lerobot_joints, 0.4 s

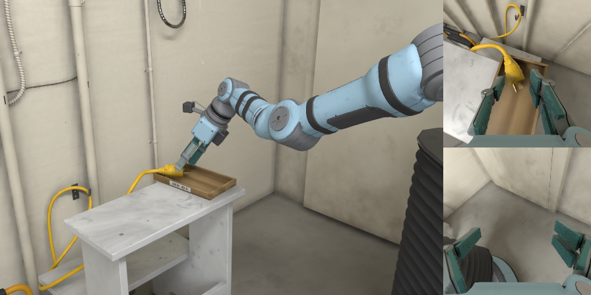R joints -66 63 121 -66 -21 -46, 237 -343 493, 77 17 -62, -1 -96 -29, 120. L joints 42 37 50 3 -73 -134, 484 613 556, 22 51 -83, 92 -39 0, 47. Torso joints 27. Camera -605 558 1017, 93 -3 -36, -3 -100 1
{"right_j1.pos": -66.2, "right_j2.pos": 63.2, "right_j3.pos": 121.5, "right_j4.pos": -65.7, "right_j5.pos": -21.1, "right_j6.pos": -45.5, "right_grip.pos": 100, "left_j1.pos": 42.2, "left_j2.pos": 37.1, "left_j3.pos": 49.8, "left_j4.pos": 3.0, "left_j5.pos": -73.1, "left_j6.pos": -134.0, "left_grip.pos": 39, "t1.pos": 27.0}

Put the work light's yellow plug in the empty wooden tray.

{"right_j1.pos": -66.2, "right_j2.pos": 63.1, "right_j3.pos": 121.5, "right_j4.pos": -65.7, "right_j5.pos": -21.1, "right_j6.pos": -45.6, "right_grip.pos": 100, "left_j1.pos": 33.6, "left_j2.pos": 39.1, "left_j3.pos": 78.0, "left_j4.pos": 2.6, "left_j5.pos": -91.2, "left_j6.pos": -128.8, "left_grip.pos": 39, "t1.pos": 27.1}
